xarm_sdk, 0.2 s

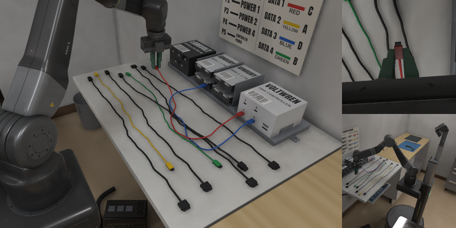R 580 331 77, 1 7 -100, 99 -11 0, 13. Base. Camera 114 -567 575, 41 69 -59, 86 -51 1
arm.set_servo_cartesian([580.5, 330.8, 77.3, 179.9, -3.8, 83.8])
arm.set_gripper_position(98)
base.move(0.0, 0.0, 0.0)

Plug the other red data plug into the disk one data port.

arm.set_servo_cartesian([577.2, 311.2, 94.2, 179.9, -3.7, 74.7])
arm.set_gripper_position(0)
base.move(0.1, 0.0, 0.0)
